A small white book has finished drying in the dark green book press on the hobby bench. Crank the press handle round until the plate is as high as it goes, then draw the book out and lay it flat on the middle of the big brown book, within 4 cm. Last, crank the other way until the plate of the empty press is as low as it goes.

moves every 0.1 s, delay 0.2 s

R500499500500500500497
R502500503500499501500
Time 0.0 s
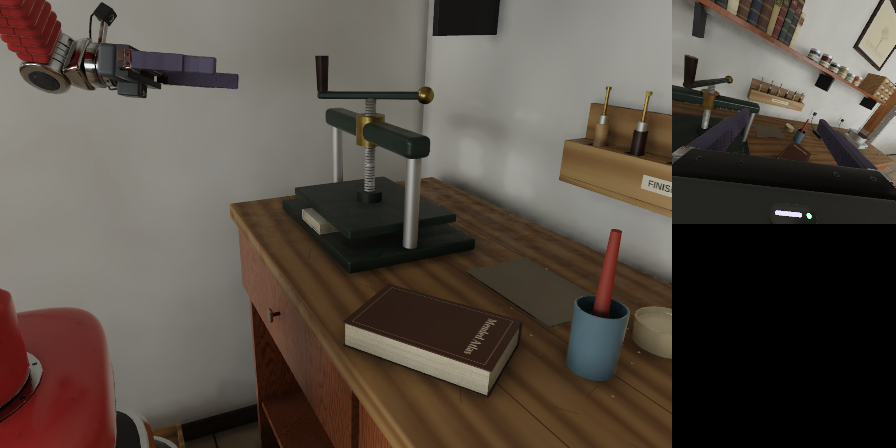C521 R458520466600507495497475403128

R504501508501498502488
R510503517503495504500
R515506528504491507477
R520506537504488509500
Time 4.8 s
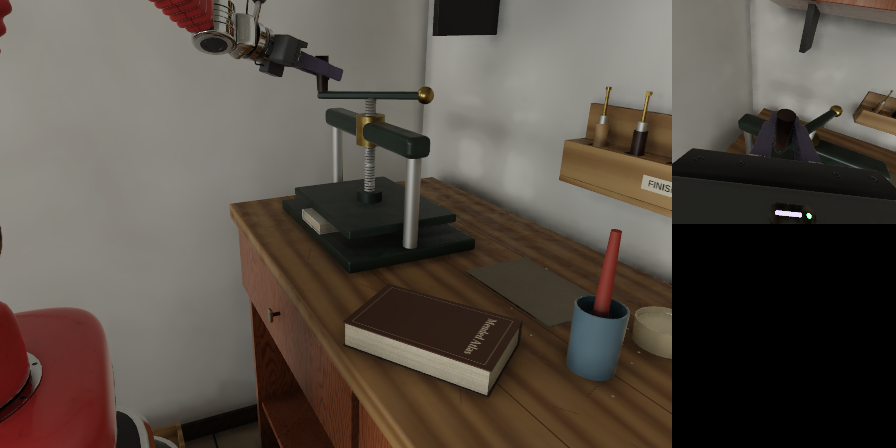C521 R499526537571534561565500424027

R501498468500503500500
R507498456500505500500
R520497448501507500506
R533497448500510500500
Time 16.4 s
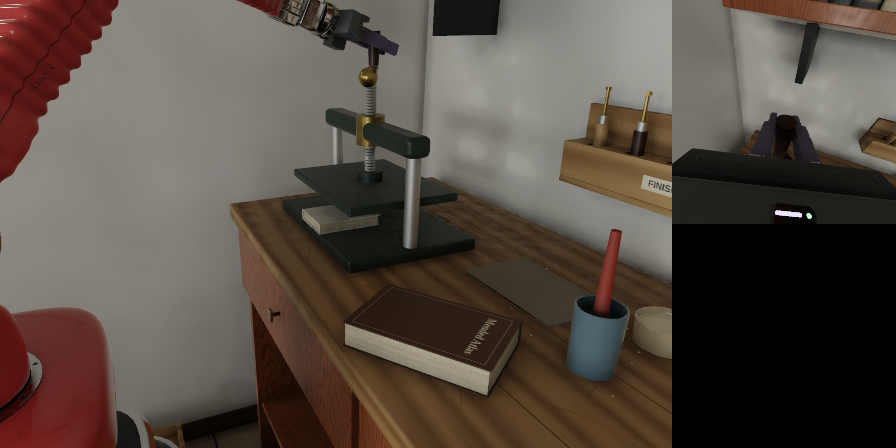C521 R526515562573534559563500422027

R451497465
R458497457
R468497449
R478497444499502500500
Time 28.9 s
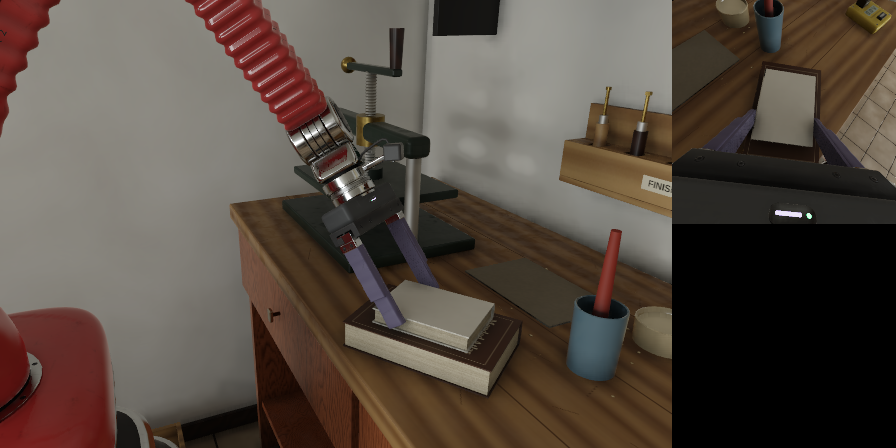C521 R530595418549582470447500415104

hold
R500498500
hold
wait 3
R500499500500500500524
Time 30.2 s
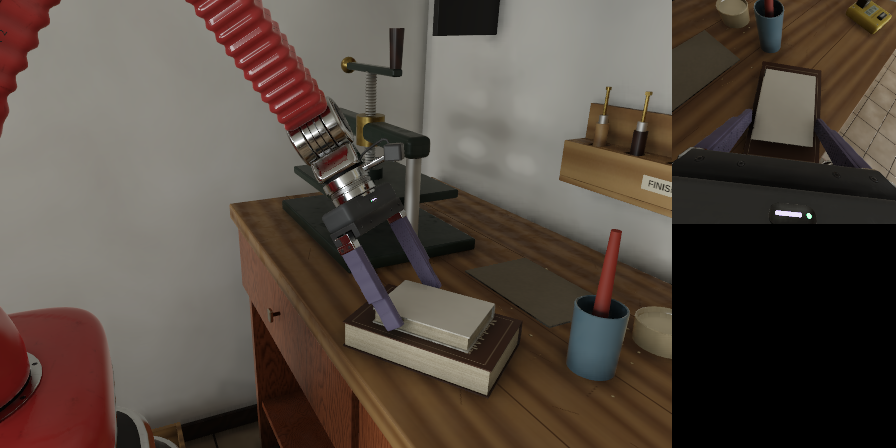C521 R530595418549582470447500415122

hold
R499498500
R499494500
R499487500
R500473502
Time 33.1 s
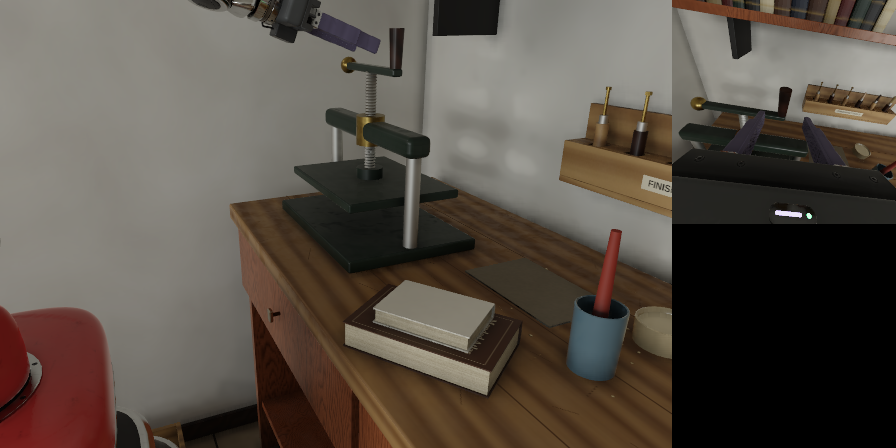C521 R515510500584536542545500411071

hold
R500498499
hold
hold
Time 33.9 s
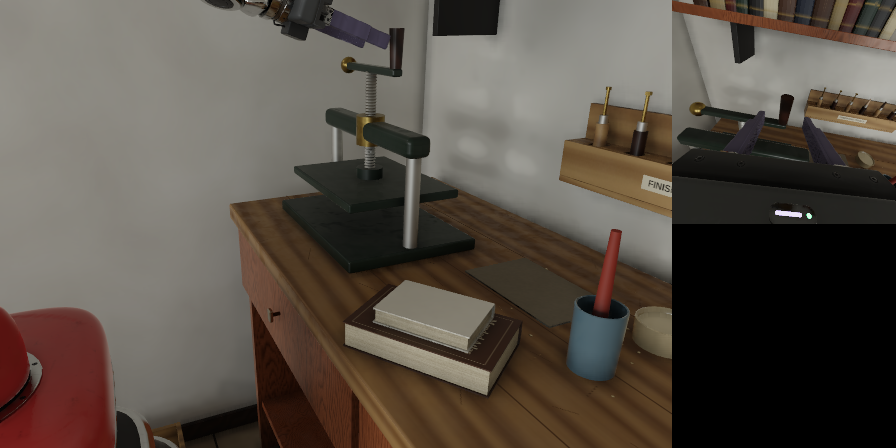C521 R518509502583534544547500412071

R528509514500500500474
R533509516
R531504515501500500483
R524502512
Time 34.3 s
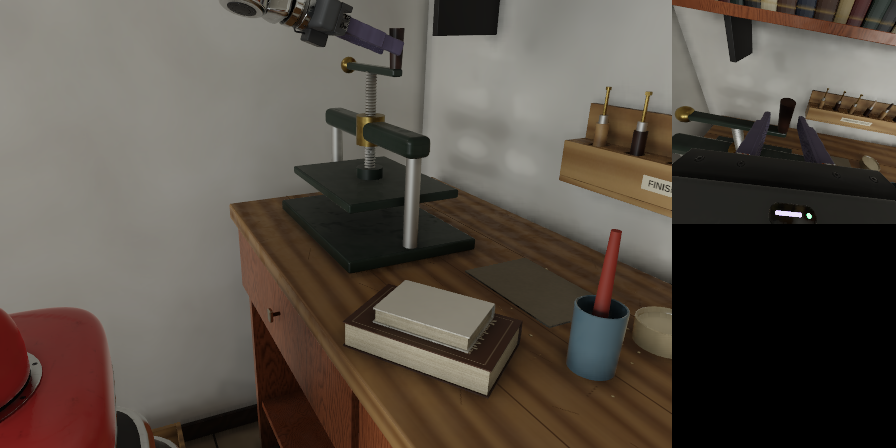C521 R527512506583535544547500412046

R516499508500500499500
R508498504
hold
hold
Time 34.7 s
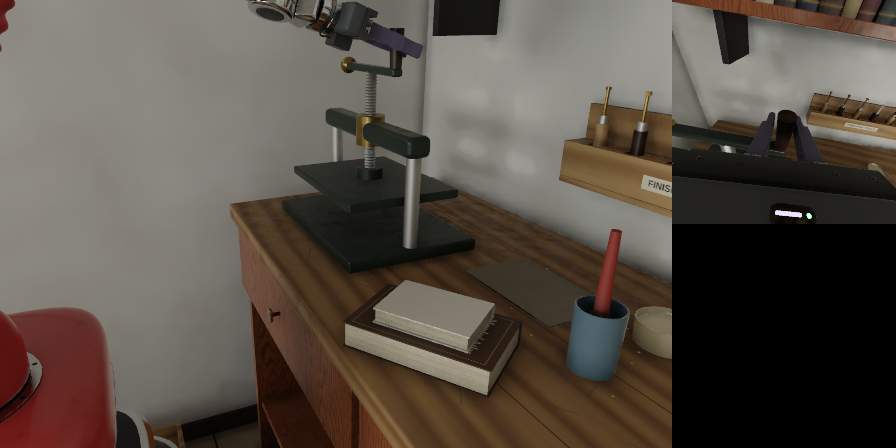C521 R536513511583534544547500412033

R499499499500500500489
hold
hold
hold
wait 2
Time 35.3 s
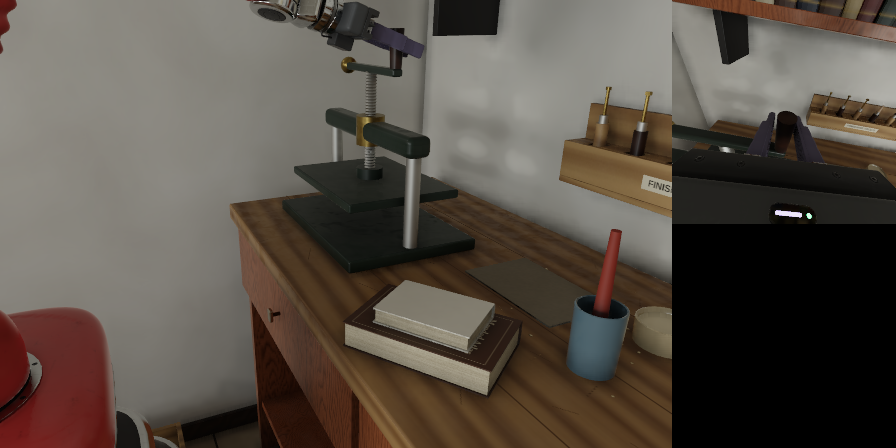C521 R536513511583534544547500412032

hold
hold
R493499499
R485499496500499500500
R470499495500497500500
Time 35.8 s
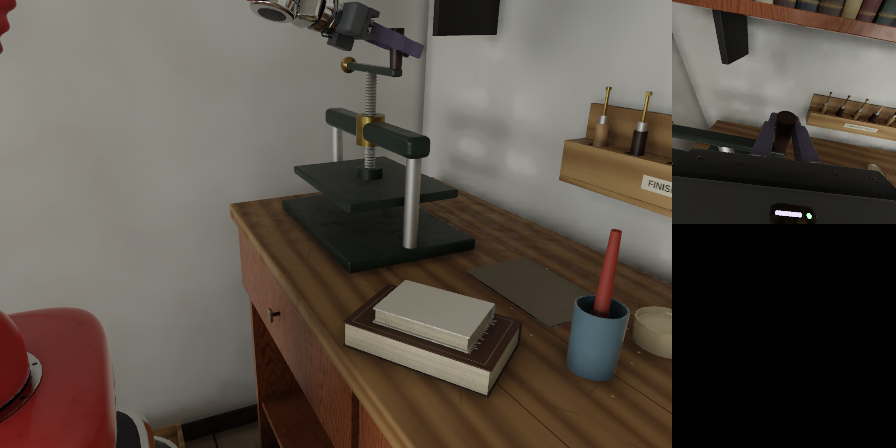C521 R536513511583534544547500411027

R457499496500495500500
R445499503500494500500
R442499512500492500500
R443499524500491500500
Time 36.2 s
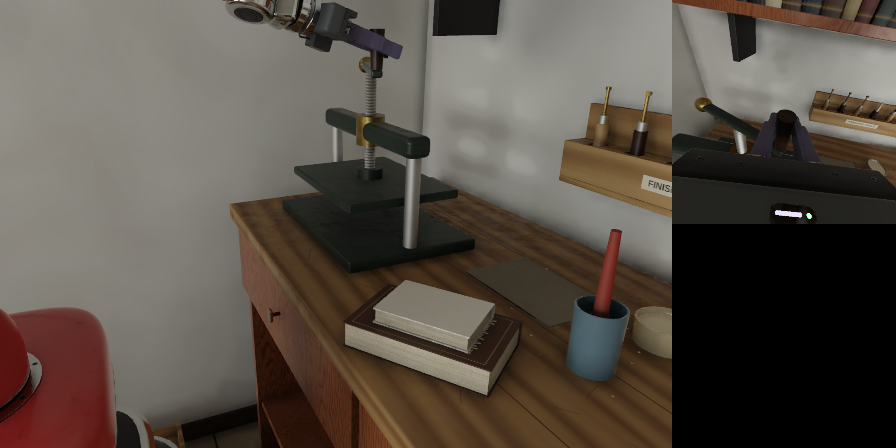C521 R524514509581534547550500413026

R449499534500490500500
R459500546500489500505
R472500555500490500500
R488500559500493500500
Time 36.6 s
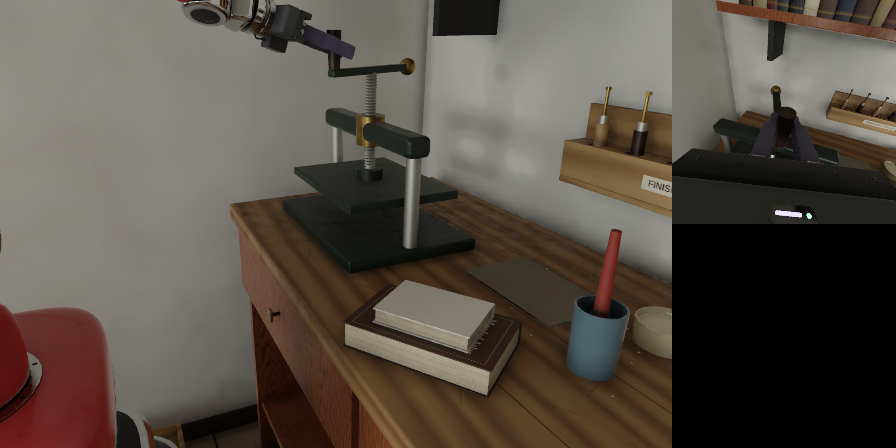C521 R503514518576534555558500419026

R500500560500495500500
R514499556500496500500
R526499552
R537499544500499499500
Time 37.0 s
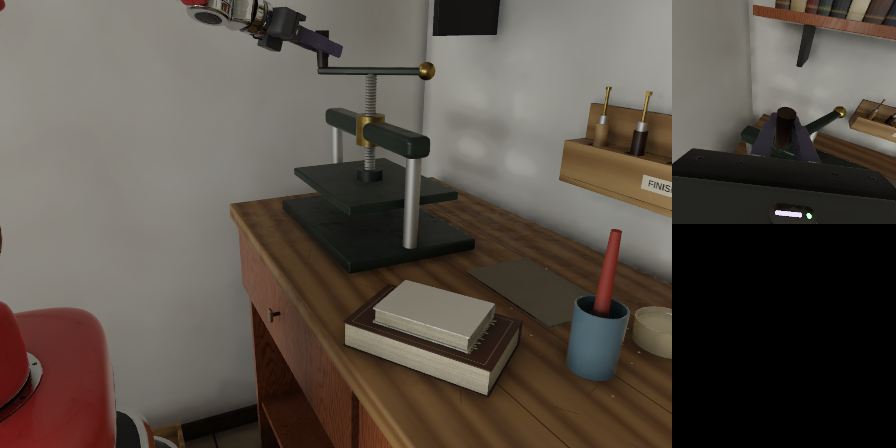C521 R499515541572535560564500423026

R545499536501502499500
R551499526501503500500
R555499516500504500500
R558499504500505499500
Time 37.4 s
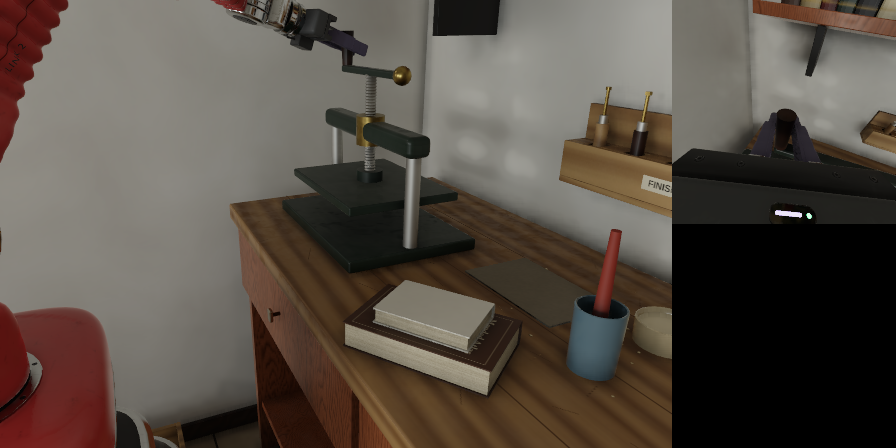C521 R514515558572535560564500423026

R557499493500505499500
R555499481500506500500
R551500468500507500500
R542500456500507500500
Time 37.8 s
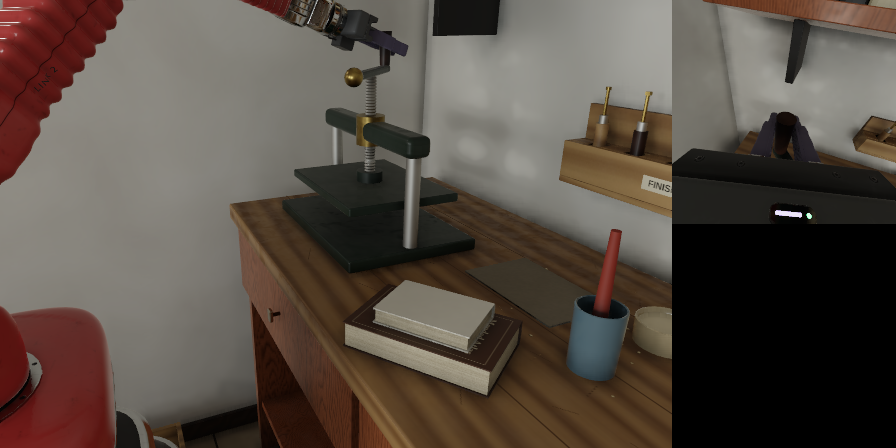C521 R537515558577534555558500419027

R531500448500506500500
R516500443500505500500
R502500440500505500500
R486500441
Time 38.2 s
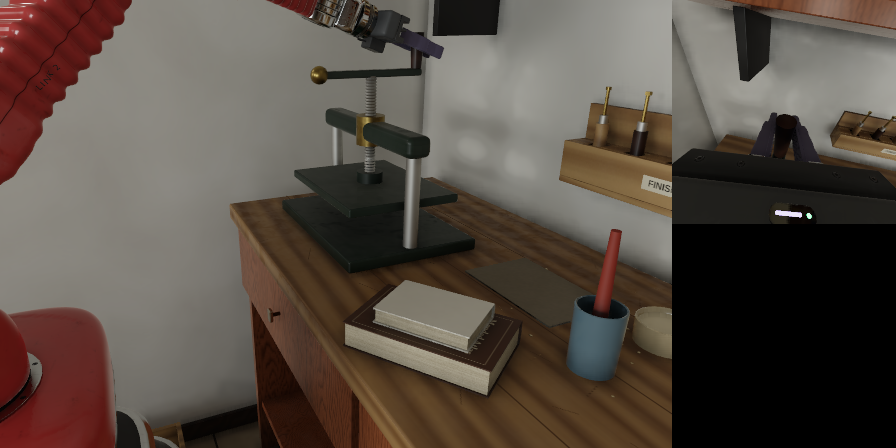C521 R552516541582534547550500413027

R473499445500502501500
R461499453
R454499463499500500500
R446499474499497500500
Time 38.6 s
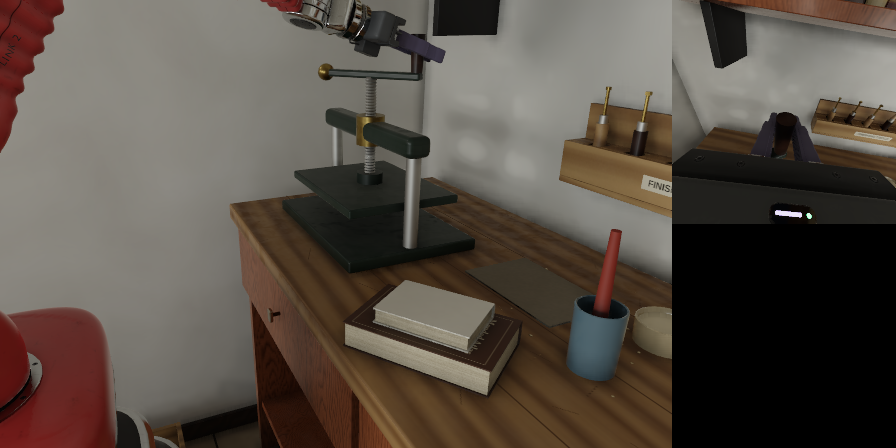C521 R547516519583534544546501411027

R441499484499495500500
R438499497500494500500
R439499507500494500500
R443499519500492501500
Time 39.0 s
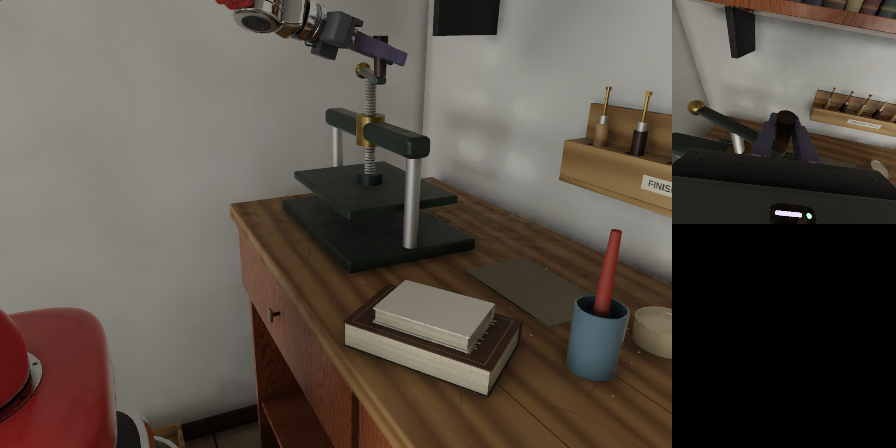C521 R526517509582534547550500413026

R447499529499490501500
R456499542500489500500
R467499550500491500500
R482499557500492500500
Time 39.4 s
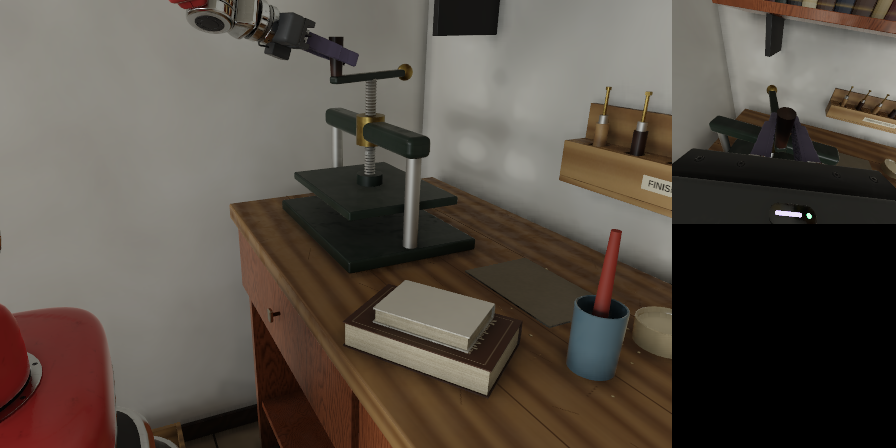C521 R505517517576535555558500419026

R496499559500494500500
R511499557500496499500
R522499555
R534499547501499500500
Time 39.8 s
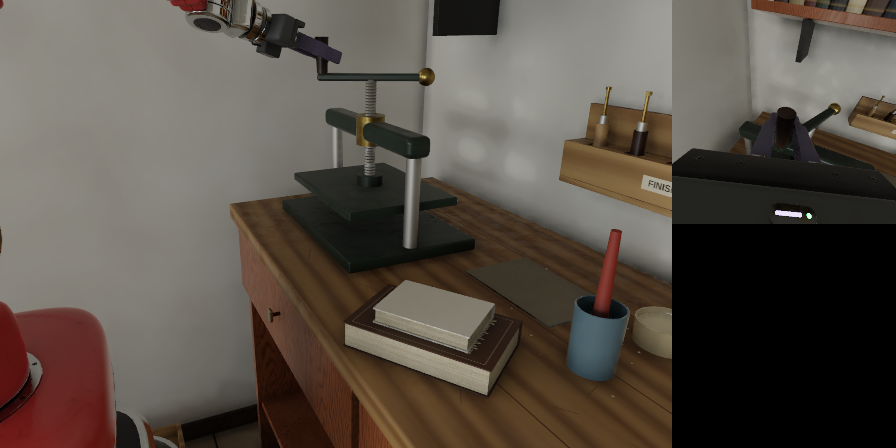C521 R499518539572535560564500423026

R543499539501501500500
R550499529501502499500
R554499520500503499500
R556499509500504499500
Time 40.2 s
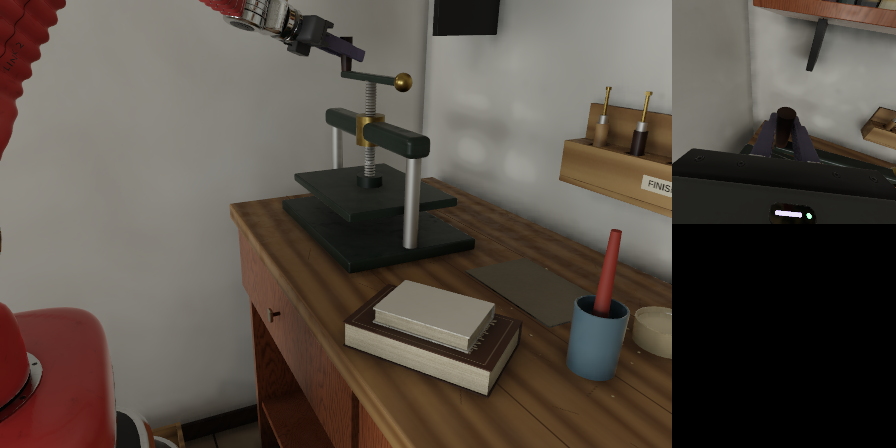C521 R513518557572535560563500423026

R557500499500504500500
R553500489500505500500
R546500480500506500500
R532500480500505500500
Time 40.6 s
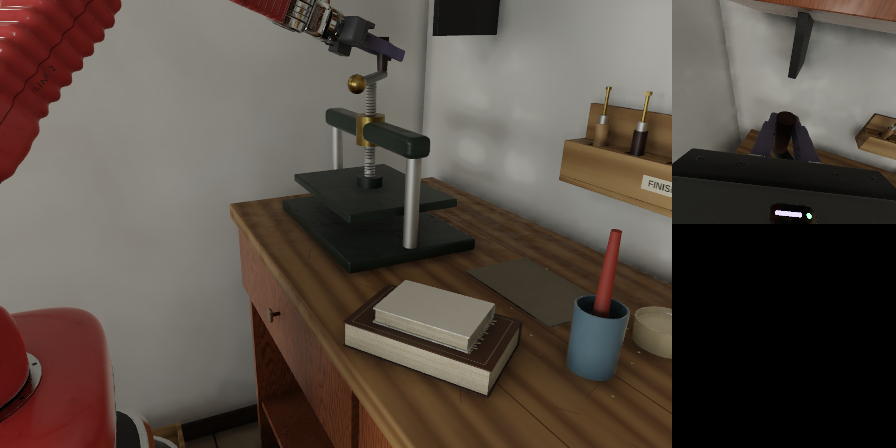C521 R535518559576534555559500419026

R522500483
R511500491499502500500
hold
R503499498500500500500
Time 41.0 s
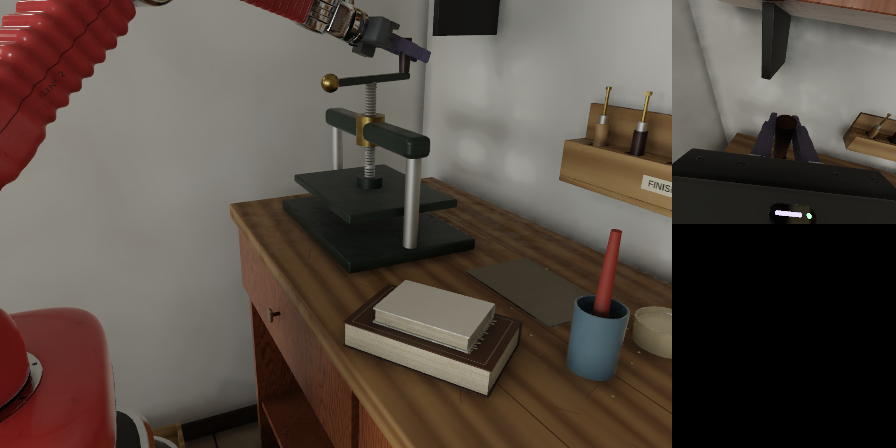C521 R546518552579534551554500416027

hold
hold
R506500493
R511500486500502501500
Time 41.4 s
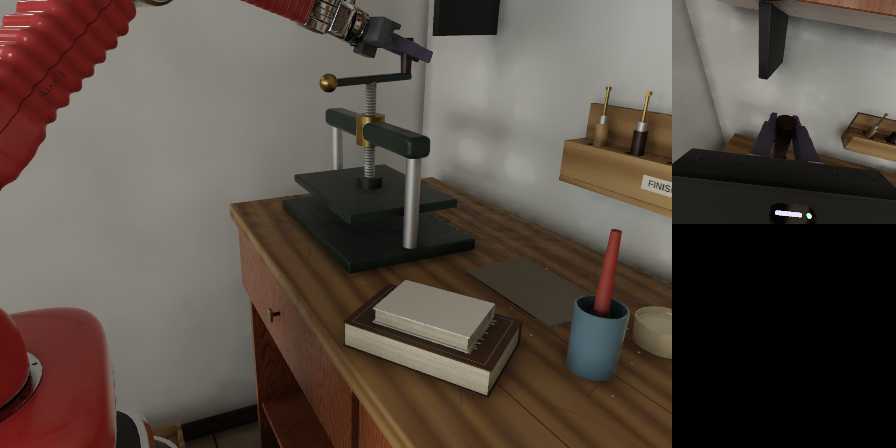C521 R546518552579534551554500416027

R515500471500503501500
R516500459500504500500
R509500447500504500500
R499500442500504500500
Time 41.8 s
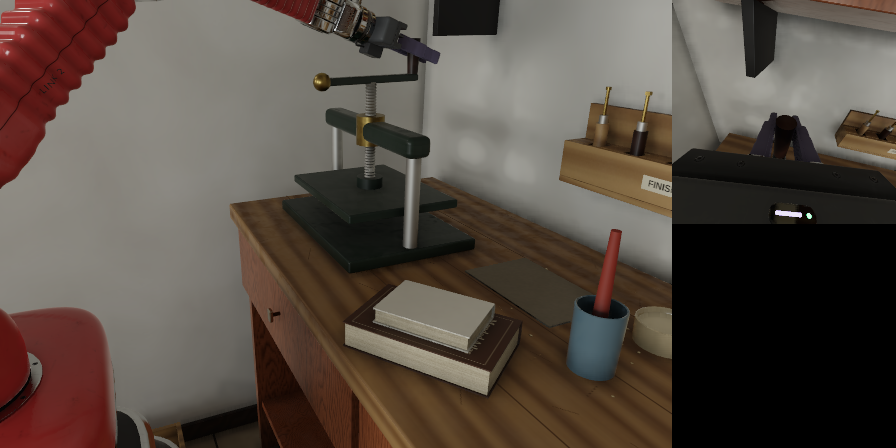C521 R551519545581534548551500414027

R485500442500503501500
R474500446
R462499454
R454499463
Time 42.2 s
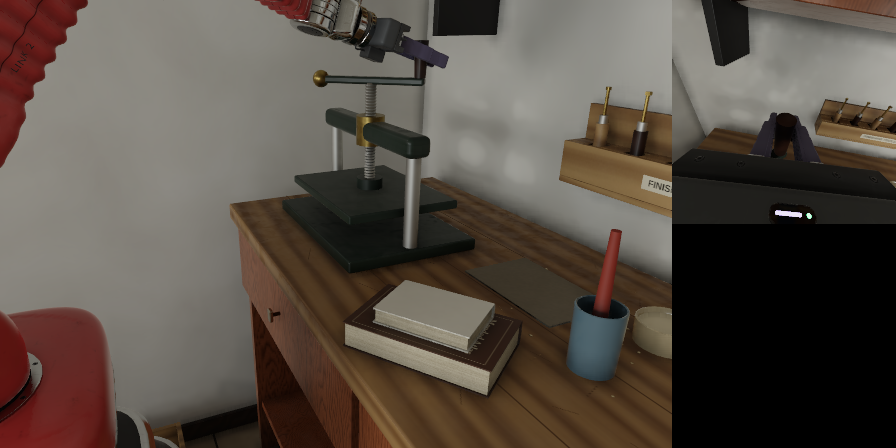C521 R549519523583534544547500412027

R447499474499498500500
R442499485499496500500
R440499498500493500500
R440499509500492500500
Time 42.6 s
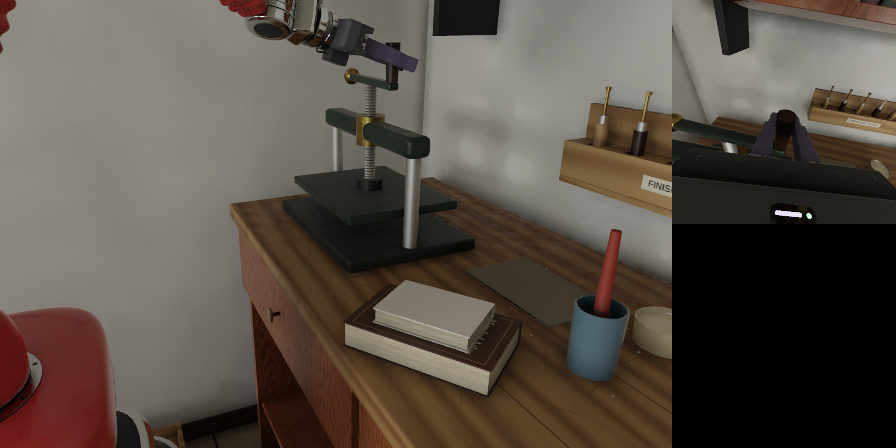C521 R531520509583534545548500412026

R443499522499491500500
R448499532499491500500
R458499545500490500500
R469499551500491500500
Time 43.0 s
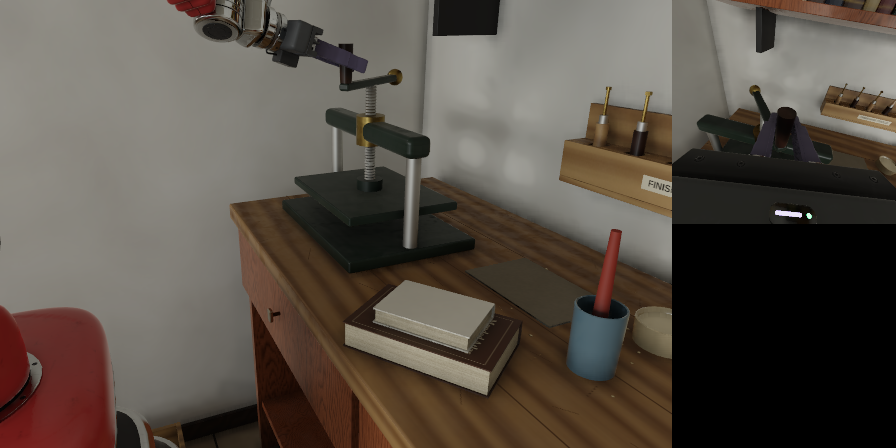C521 R508520513578534553556500417026

R483499558500492500500
R496500560500494500500
R511499558501496500500
R523499555
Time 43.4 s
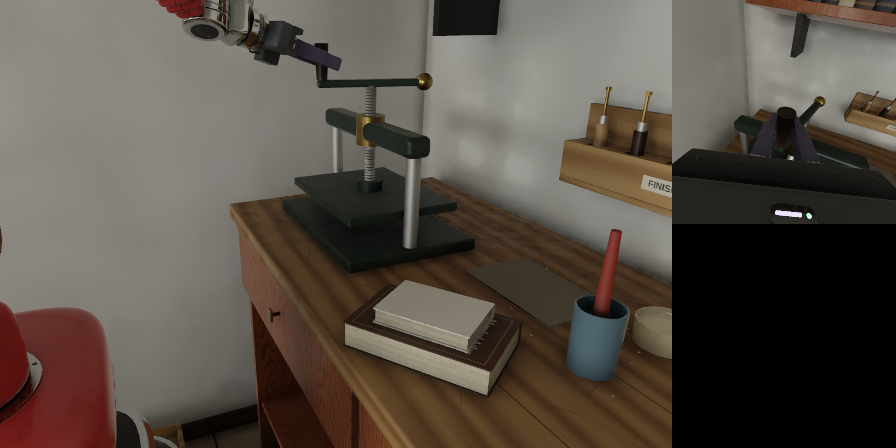C521 R498520533573535560564500423026

R535499546
R542499539500500500500
R550499529500502499500
R554499519501504499500
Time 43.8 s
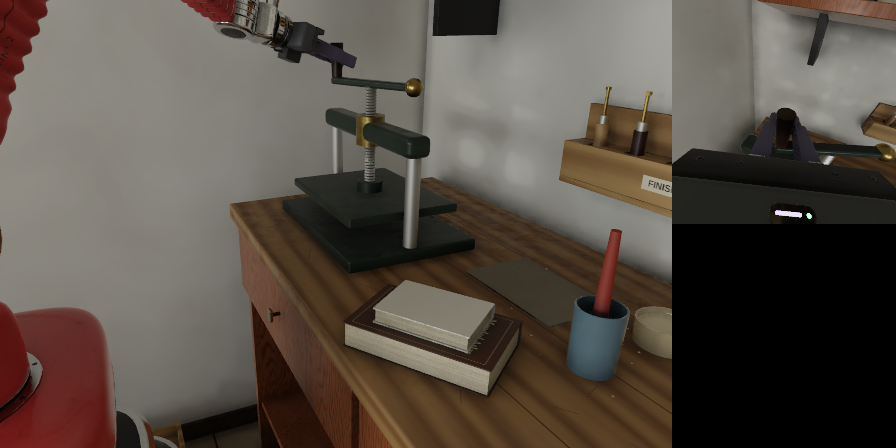C521 R508521554571535561565500424027

R557499508501504499500
R558499497500505500500
R556500484500506500500
R552500472500507500500
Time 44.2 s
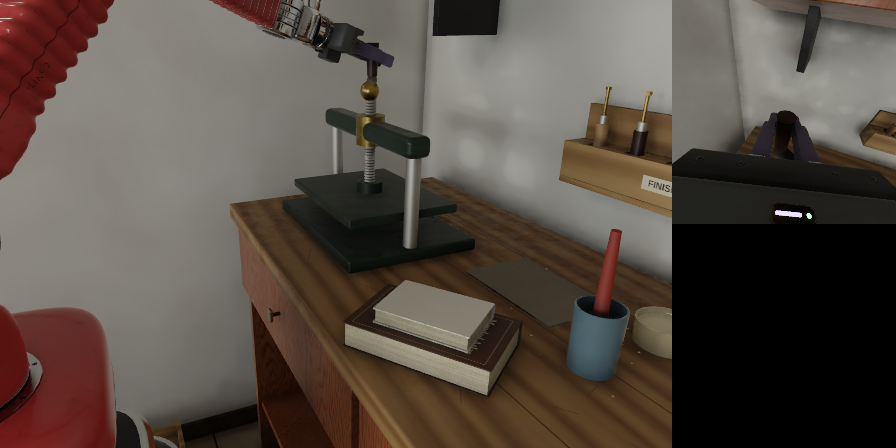C521 R529521560575534556560500420027

R545500460500506500500
R536500450500506500500
R521500443500506500500
R507500440500505500500
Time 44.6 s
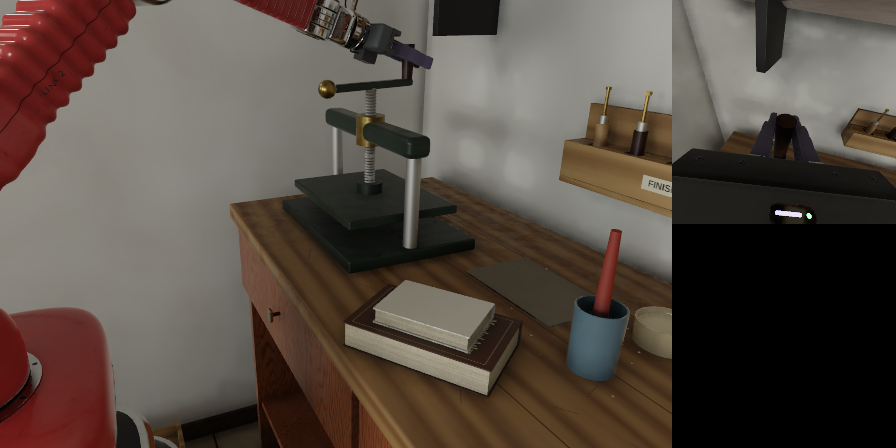C521 R549521548580534549552500415027

R492500441500504501500
R479500444
R466499452
R457499459
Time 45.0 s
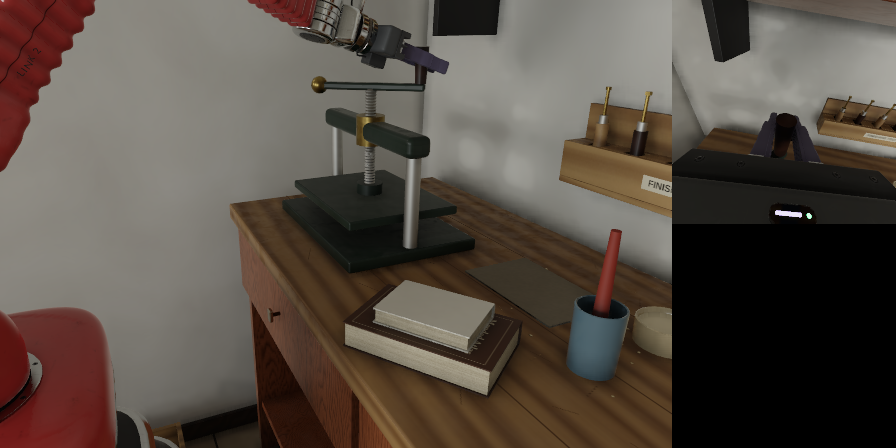C521 R551522526583534544546500411027

R449499470499498500500
R444499480499497500500
R441499492499495500500
R440499503500493500500
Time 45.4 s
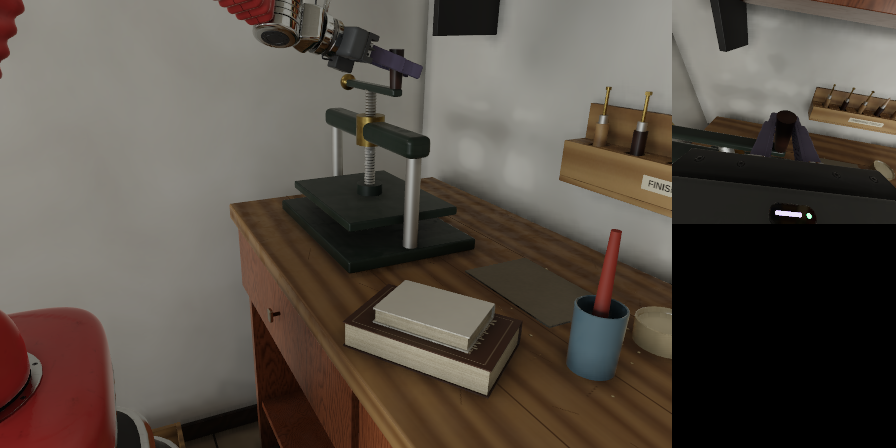C521 R534522510583534544547500412026

R443499515500491500500
R447499525500490501500
R453499538500490501500
R462499547500490500500
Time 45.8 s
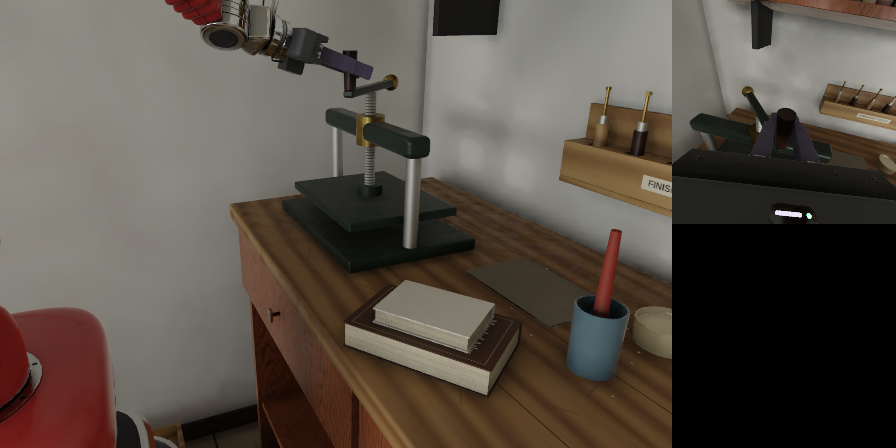C521 R511523512579534551554500416026

R476499556500491500500
R490500559500493500500
R506500560500495500500
R517500556
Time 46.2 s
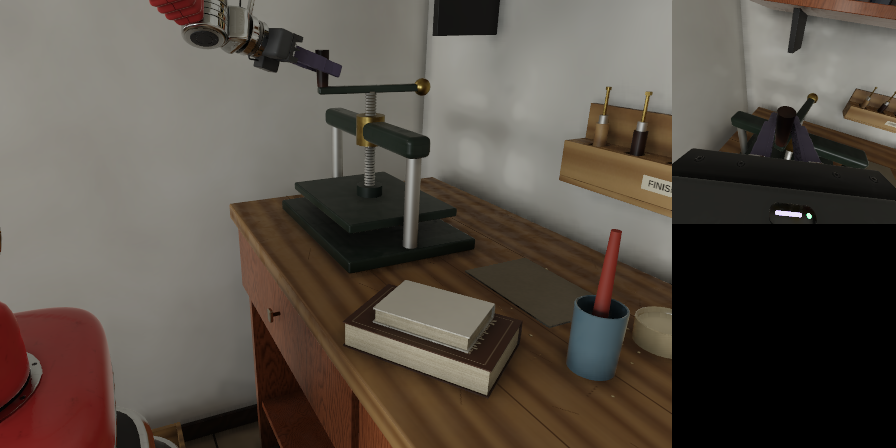C521 R498523531573535560563500423026

R530499550
R538499543501500499500
R547499533501502499500
R553499524501503500500
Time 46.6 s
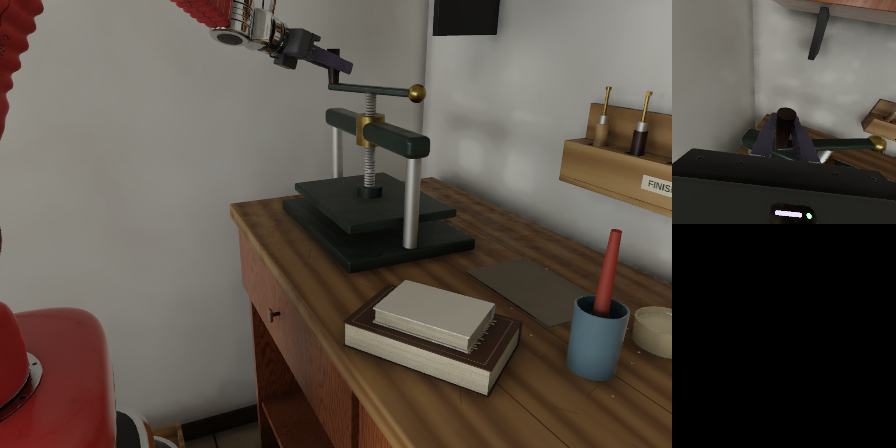C521 R506524552571535561565500424027

R557499513500504500500
R557499503500504499500
R553499493500505499500
R547499486500505500500
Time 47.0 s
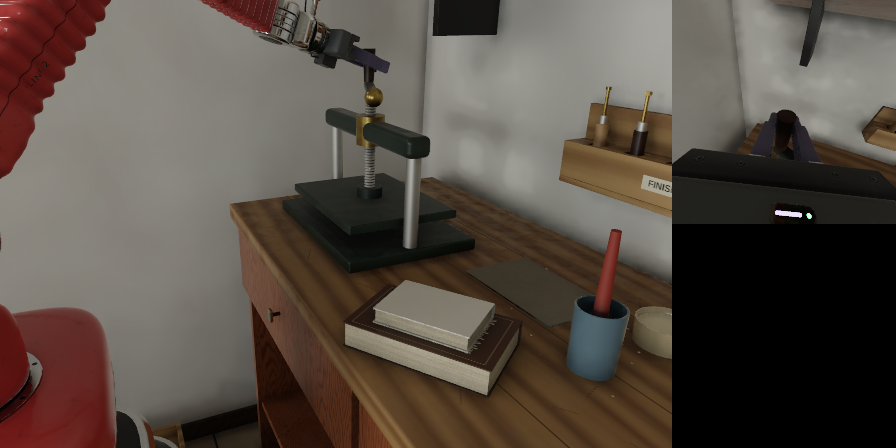C521 R527524560575535557560500420027

R536500485500503500500
R522500488500503500500
R511500493
hold
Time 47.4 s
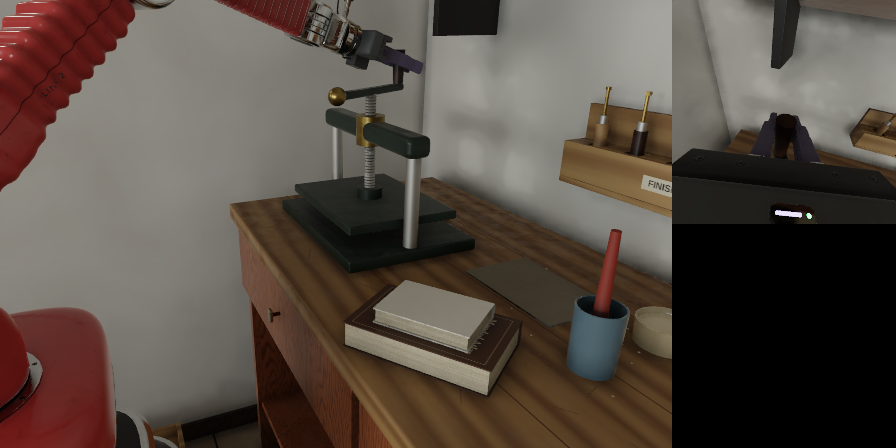C521 R543524555578533553556500417027

hold
hold
R507500494499501501500
R513500487499502501500
R519500473500504500500
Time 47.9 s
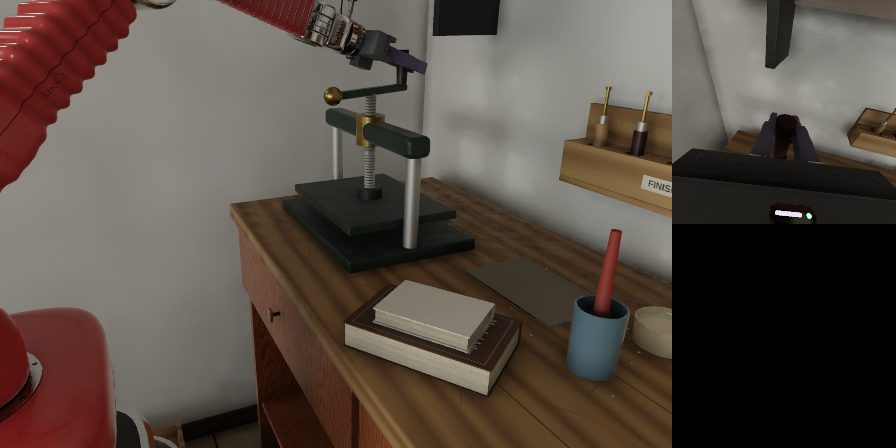C521 R544524554579533552555500417027

R521500461500504500500
R515500448500505500500
R506500441500505501500
R491500442500504501500
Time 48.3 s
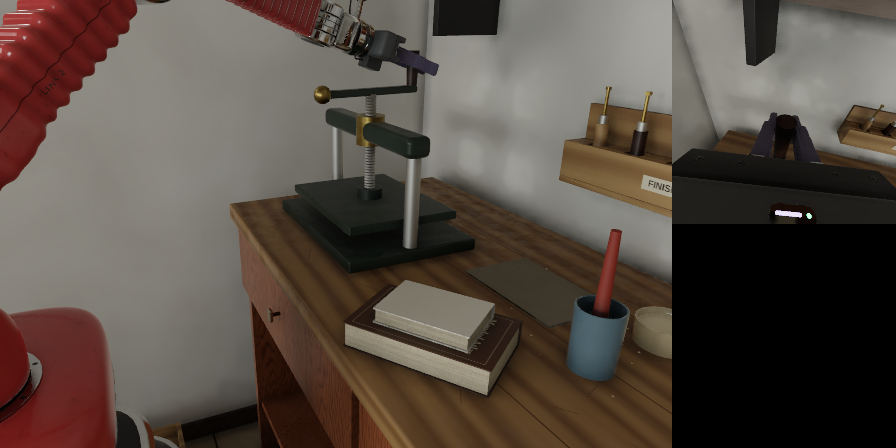C521 R550524545581534548551500414027

R479500444
R467500451
R457500459
R449499470499498500500
